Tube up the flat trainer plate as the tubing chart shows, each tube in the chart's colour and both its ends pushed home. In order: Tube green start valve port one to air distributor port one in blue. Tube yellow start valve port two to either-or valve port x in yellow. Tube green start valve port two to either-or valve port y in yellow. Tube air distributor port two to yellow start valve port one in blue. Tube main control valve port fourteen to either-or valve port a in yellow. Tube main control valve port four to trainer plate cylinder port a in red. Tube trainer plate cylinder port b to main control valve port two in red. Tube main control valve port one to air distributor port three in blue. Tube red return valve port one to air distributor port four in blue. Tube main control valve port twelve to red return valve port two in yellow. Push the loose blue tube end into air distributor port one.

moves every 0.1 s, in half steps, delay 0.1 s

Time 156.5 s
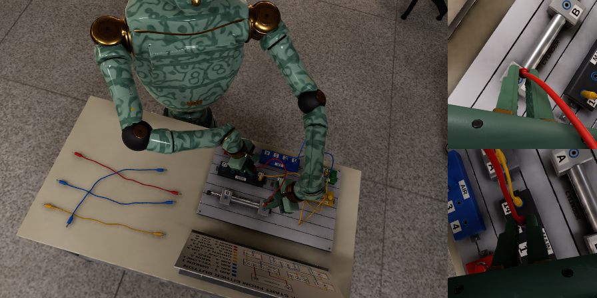C565 R548792358550584478458501409011e452724360 L561791327451587494488500599010e591733402

R499520502 L502520501
R499506502498500499500
hold
hold
hold
R498502499 L501502503
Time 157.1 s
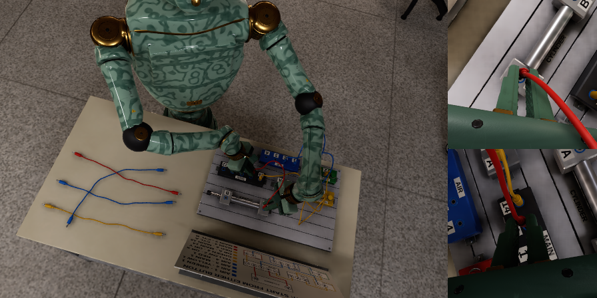C565 R548796358552582476458500409011e451729361 L561795327452587494487500599010e589735402

R497508498 L505506503
R497510498501500503500 L507508505501500498500
R497510498 L505508503
R497510501 L503508502
R499510502 L502508501
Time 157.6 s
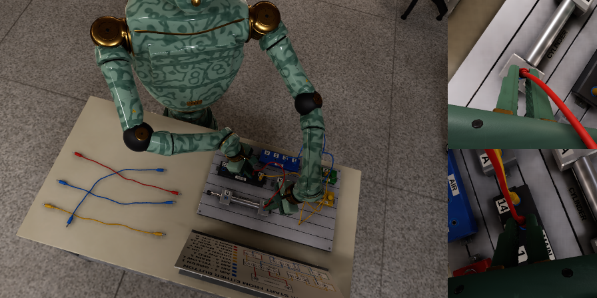C565 R548798357551583477458500409011e452730362 L562797328452588494487499599010e589735402

R500508500 L499510502498500499500
R500508500 L499510502
R500510500 L500510500
R500514500 L499514502
R500514500 L499514502
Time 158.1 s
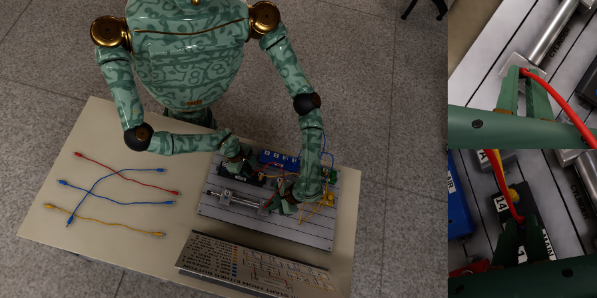C565 R548800358551583476458500409011e452731362 L562800328452588494487500599010e588736402

R500514500 L499514502
R500516500 L499514502
R501518498 L499518502
R501520498 L499520502
R501520498 L499524502
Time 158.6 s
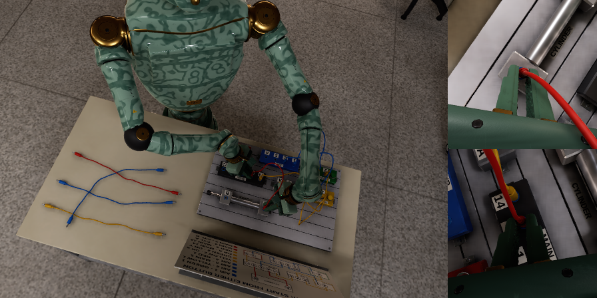C565 R548803358552582476458500409011e452733363 L562801328452588493487501599010e587737402

R500520500 L499520502
R500524500 L499524502
R501502498 L500502500
R499502497503500502500
hold
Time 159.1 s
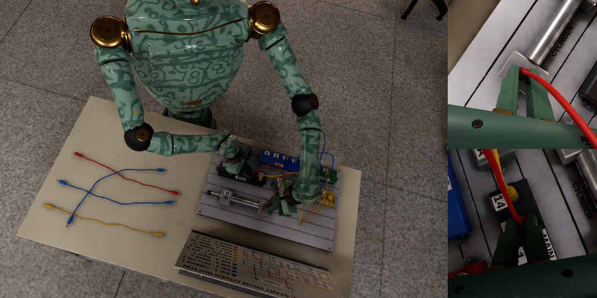C565 R548803358552582477458500409011e452734363 L562802328452588494488500599010e587738402

L500502500498500499500
hold
hold
R498506499 L499508502
R498512499 L499512502
R498512499501500503500
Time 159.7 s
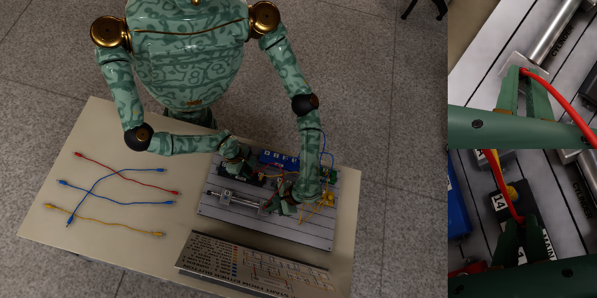C565 R548803358552582476458500409011e452734363 L562802328452587493487501599010e587738402

hold
hold
R501500498500500500500 L501502498500500500500
hold
hold
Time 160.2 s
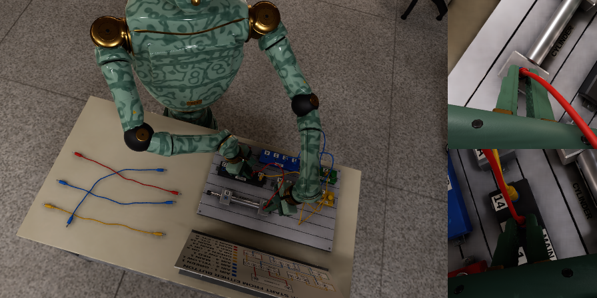C565 R548803358552582476459500409011e451734363 L562802328451587494488500599010e587738402

hold
R500500500 L500500500500500500500
hold
hold
hold
R500500500500500500513 L500500500500500500513
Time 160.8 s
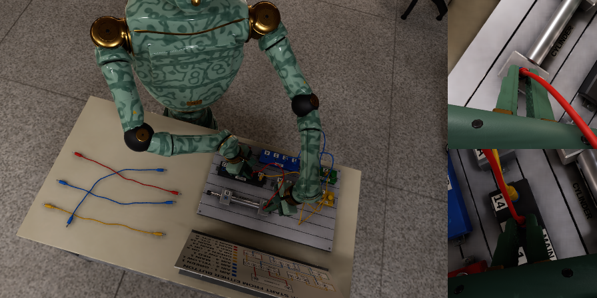C565 R548803358552582476459500409011e451734363 L562802328451587494488500599010e587738402

hold
hold
hold
hold
R491490506502500501500 L506490502501500498500
R476474510 L517476504
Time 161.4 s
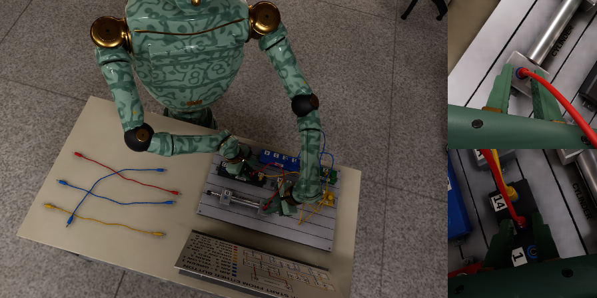C565 R547802358552582477459500409024e451733363 L563801328452587494488500599023e587737402

R461448515501500503500 L530450506
R448424523501500506500 L543424505500498500500
R432414529505500513500 L543406505500492500500
R416420527511500522500e458412469 L536398508501484503500
R402432523512498528500 L512396511499480504500
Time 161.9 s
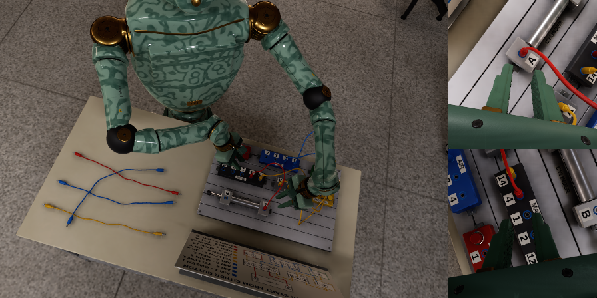C565 R533785363546586479458500409024e441724357 L572783329452588491483500599023e595731405

R392442520513498531500 L484400513499480504500
R383452519515498532500 L449420521501480506500
R377462517515498532500 L418452531501480506500e525486527
R375470516515498532500 L402478537498480506500
R372478517515498532500 L395490540498480506512
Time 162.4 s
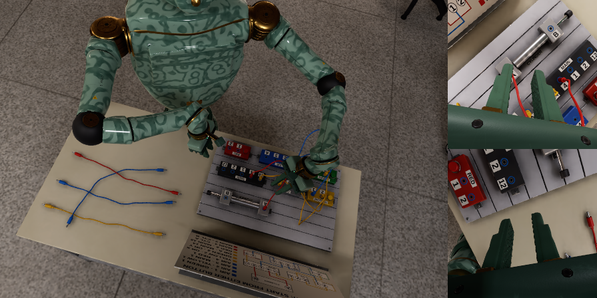C565 R502771368521597490459500409024e425702353 L560763335452586481464501593023e606724413

R371486518515498532500 L395500540500480507500
R369492517513498533503 L394506539500480507518
R369496517515500535500 L402506537498482506500
R371500518516500533500 L414506533499484504518
R371502518515498532500 L433506527501488503500
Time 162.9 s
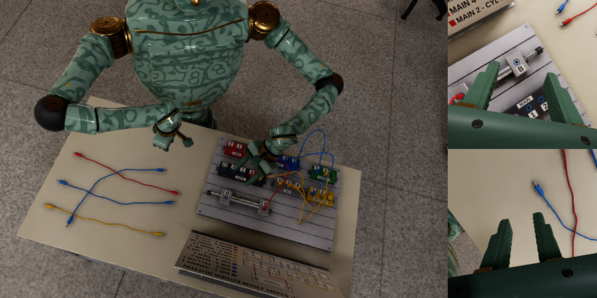C565 R463768372490599505460500408027e401690358 L530764345453583470445500583071e605727413

R369504517513498533500 L450504519499494502500
R369504517513500533500 L470502511499498502500
R371504518515500532500e438502538 L489502505
R372504517512498532500e438510540 L498500503
R372504517512498532503e436522544
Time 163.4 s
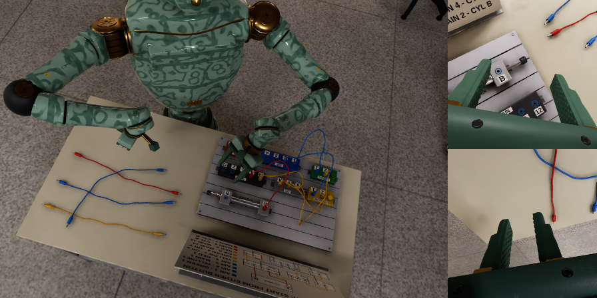C565 R431769376465592516461501408027e386689366 L523765348454583468442500582071e602729411

R374508518513500533500e431544552
R374512518513498533500e432548557
R377524517512498532500e446540555
R383538515512498532500e458538547
R396558514513498531500e478544529
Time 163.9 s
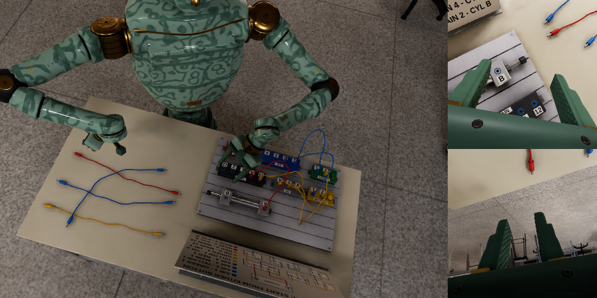C565 R396774380441576525462500408030e367699381 L523765348454583468443500582071e603729412

R414578512511500530500e502550501
R438588509511498527500e519554479
R462588506510498521500e527562475
R482574505504498512500e525554481
R492554504499498504500e517536490
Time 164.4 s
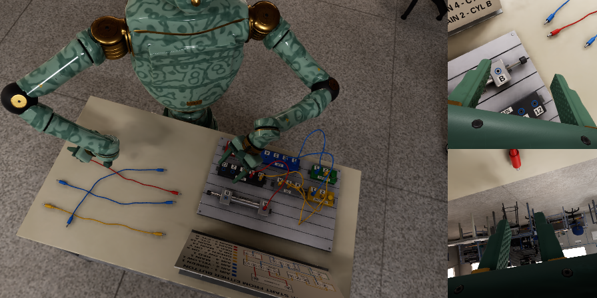C565 R378797382424556532462501407030e370717380 L523765348454583468443500582071e603729412

R498532503e508524498
R499514502e502508501
Re499500502
hold
hold
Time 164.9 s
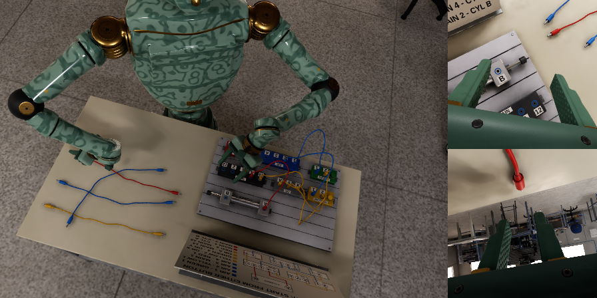C565 R378801383423556531463500407030e371719380 L523765348454583468443500582071e602729412

R502494497500496500500 L502496501
R504488491498490499500 L502492501
R504492491499488497500 L503492502499500502500
R501504496501488498500 L503492502
R500510500500492500500
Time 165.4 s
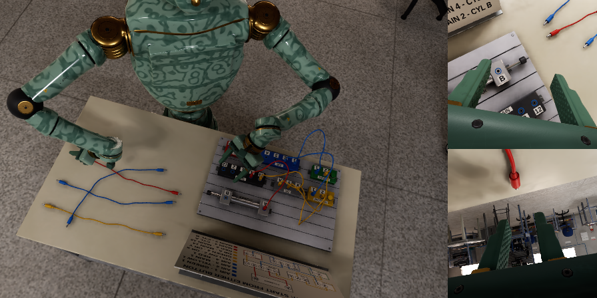C565 R378800381422557524471501404030e371719380 L524763348453582468443500582071e603728412

hold
hold
hold
R500514500
R498532499
R497542501
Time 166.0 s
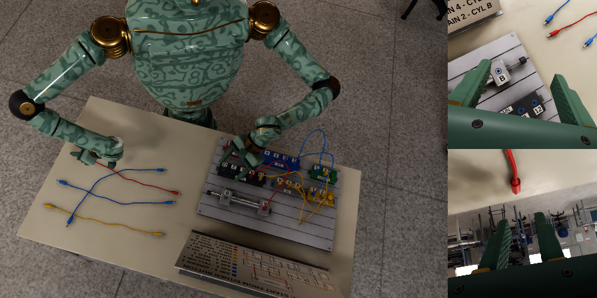C565 R378803381421557523472500404030e371720379 L524763348453582467443500582071e603728412

R500544500
R502534501
R502520501
R500508500
R499502502498500499471
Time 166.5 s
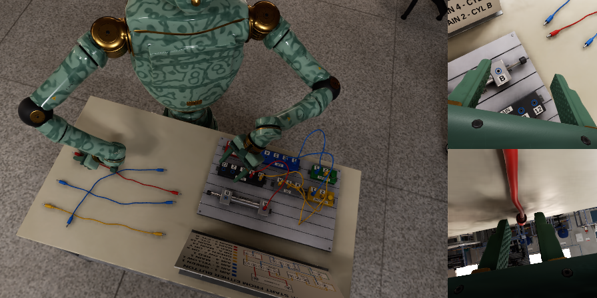C565 R378812381421557523472500404030e375727378 L524763348453582468443500582071e603728412

hold
hold
hold
R501498498
R502482489
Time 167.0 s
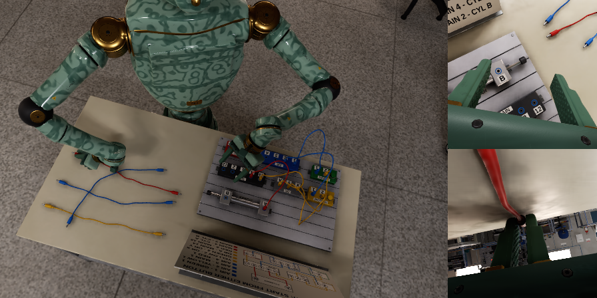C565 R378813381421557523472500404011e375727378 L524763348453582467443500582071e603728412

R506460480499500497500
R516436470497500491500
R525416459493500485500
R536404454485500483500
R546398454476502481500
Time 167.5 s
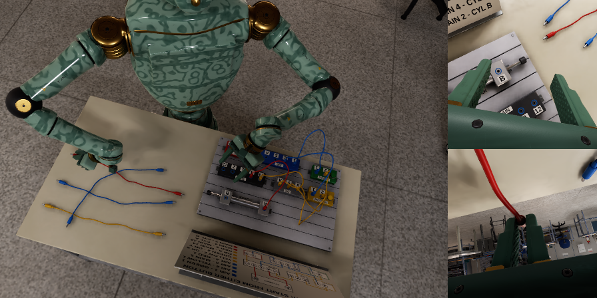C565 R383797373427566520472498404011e370717380 L524763348453582468443500582071e603728412

R553398454472504481500
R559400456472506481500
R567402459474506482500
R572406462474508482500 L498498503
R578408464472510481500 L484500513
